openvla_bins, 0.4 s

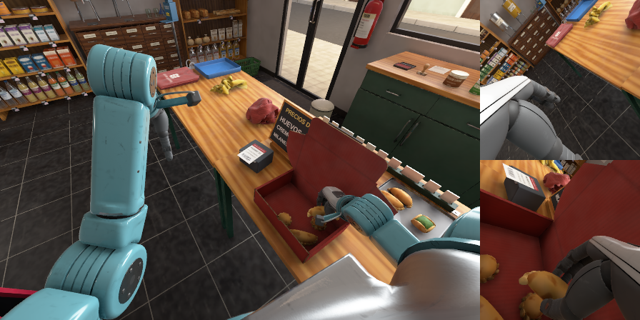R 266 163 629, 0 65 76, 12 -75 65, 33, tips 15 22 124, 22 69 125, 4 71 125. L -185 -48 472, 0 70 72, 44 65 -63, 96, tips 15 12 123, 21 -106 124, 4 -106 125. Base. Head -26 46. Camera 687, 0 -70 -72

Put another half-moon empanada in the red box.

114 100 167 121 108 105 50 128 128 128 128 128 128 128 128 128 128 128 128 128 128 128 255 128 128 128 128 128 128 128 128 128 128 128 128 128 128
